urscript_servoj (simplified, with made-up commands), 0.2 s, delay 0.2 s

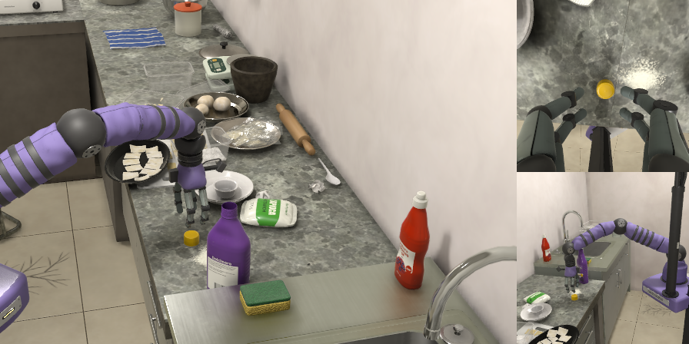R joints -48 59 39 64 144 -68 -57, 314 579 80, 1 0 -100, 79 -61 1, 52, tips 18 -34 147, 18 34 146, -18 34 146, -18 -34 147. Torso joints 528. Camera 1231 -785 1126, -41 77 -49, 87 49 3
servoj([-0.8361, 1.0292, 0.6871, 1.1118, 2.5084, -1.1946, -0.9911])
rq_move(150)
set_thumb([0.018, -0.034, 0.147])
set_index([0.018, 0.034, 0.146])
set_middle([-0.018, 0.034, 0.146])
set_ring([-0.018, -0.034, 0.147])
set_torso([0.528])

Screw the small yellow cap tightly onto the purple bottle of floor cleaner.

servoj([-0.8338, 1.0360, 0.6842, 1.1243, 2.5027, -1.1775, -0.9874])
rq_move(164)
set_thumb([0.018, -0.030, 0.146])
set_index([0.018, 0.029, 0.146])
set_middle([-0.018, 0.029, 0.146])
set_ring([-0.018, -0.029, 0.146])
